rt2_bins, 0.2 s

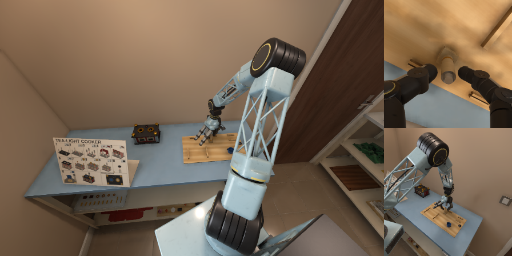R 595 -304 959, -1 3 -100, -14 99 4, 30, tips 0 -28 176, 30 125 157, 0 25 178, -30 123 159. Base. Camera 13 165 1760, 63 -33 -70, -46 -89 0

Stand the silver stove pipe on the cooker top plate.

0 128 128 128 128 128 128 222 128 133 128 128 128 128 128 125 128 128 128 128 128 128 128
